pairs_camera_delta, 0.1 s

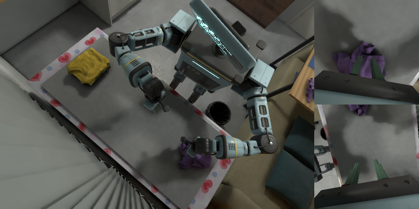R -7 20 898, 4 43 90, -61 73 -32, 40. L 191 262 1022, -17 29 94, 62 -71 33, 26. Base. Camera 1086, 16 -29 -95

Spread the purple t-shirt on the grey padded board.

R: position x=+0 y=+0 z=+0 | L: position x=-1 y=+1 z=+6 rotation rx=-0.1 ry=+0.0 rz=+0.1 | base forward=+0 left=+0 turn_left=+0.0
